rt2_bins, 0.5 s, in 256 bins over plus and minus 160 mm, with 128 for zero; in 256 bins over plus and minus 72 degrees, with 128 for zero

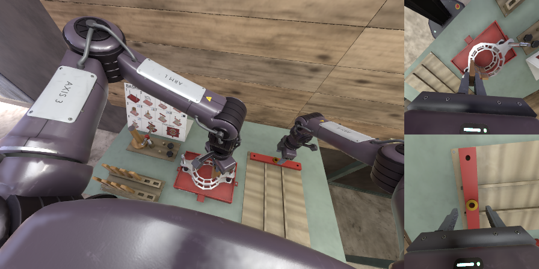R 576 -295 85, 0 0 -100, -100 -1 0, 66. L 352 20 268, 0 1 -100, 71 71 0, 11. Base. Camera 127 17 790, 56 15 -82, 26 -97 0

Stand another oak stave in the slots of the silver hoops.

0 128 128 128 128 128 128 103 129 126 95 127 127 129 255 128 128 128
